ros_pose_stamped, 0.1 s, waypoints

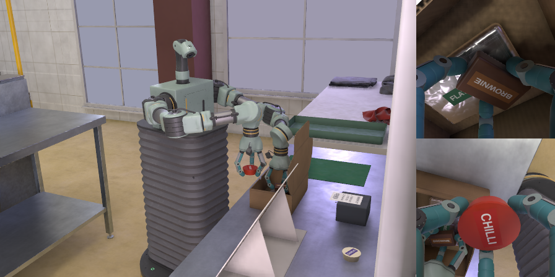R 565 -211 180, 0 0 -100, -100 0 0, 46, tips 0 -29 147, 29 18 147, -25 16 147. L 575 -6 42, 0 0 -100, -15 99 0, 52, tips 0 33 146, 27 -15 146, -33 -18 146. Base. Camera 1458 -1512 846, -61 72 -32, 77 64 -3
right_pose: {position: {x: 0.5653, y: -0.2108, z: 0.1799}, orientation: {x: -0.706, y: 0.708, z: 0.000, w: 0.001}}
right_gripper: {position: 0.0460}
right_thumb: {thumb_x: 0.0000, thumb_y: -0.0289, thumb_z: 0.1465}
right_index: {index_x: 0.0291, index_y: 0.0182, index_z: 0.1465}
right_middle: {middle_x: -0.0253, middle_y: 0.0155, middle_z: 0.1466}
left_pose: {position: {x: 0.5754, y: -0.0055, z: 0.0424}, orientation: {x: 0.073, y: -0.997, z: -0.001, w: 0.002}}
left_gripper: {position: 0.0519}
left_thumb: {thumb_x: 0.0000, thumb_y: 0.0330, thumb_z: 0.1463}
left_index: {index_x: 0.0270, index_y: -0.0154, index_z: 0.1460}
left_middle: {middle_x: -0.0330, middle_y: -0.0183, middle_z: 0.1465}
base: {forward: 0.0000, left: 0.0000, turn_left: 0.000}

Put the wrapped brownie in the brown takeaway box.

right_pose: {position: {x: 0.5645, y: -0.2106, z: 0.1798}, orientation: {x: -0.704, y: 0.710, z: -0.001, w: 0.001}}
right_gripper: {position: 0.0312}
right_thumb: {thumb_x: 0.0000, thumb_y: -0.0271, thumb_z: 0.1463}
right_index: {index_x: 0.0254, index_y: 0.0143, index_z: 0.1452}
right_middle: {middle_x: -0.0208, middle_y: 0.0141, middle_z: 0.1455}
left_pose: {position: {x: 0.5761, y: -0.0056, z: 0.0356}, orientation: {x: 0.073, y: -0.997, z: 0.000, w: 0.000}}
left_gripper: {position: 0.0373}
left_thumb: {thumb_x: 0.0000, thumb_y: 0.0307, thumb_z: 0.1458}
left_index: {index_x: 0.0253, index_y: -0.0132, index_z: 0.1450}
left_middle: {middle_x: -0.0314, middle_y: -0.0167, middle_z: 0.1462}
